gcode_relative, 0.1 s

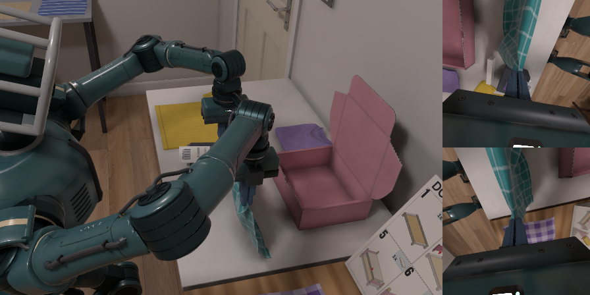R 472 -105 195, -1 -2 -100, 100 -1 -1, 2. L 470 93 204, -1 -1 -100, -100 0 1, 2. Base. Camera 249 -710 830, 20 76 -61, 97 -23 3

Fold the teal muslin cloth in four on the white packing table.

T1 G91 G1 X-4.6 Y-0.2 Z7.8 A0.0 B0.0 C0.0 S0.0
T2 G91 G1 X-4.0 Y0.0 Z8.6 A0.0 B0.0 C0.0 S0.0
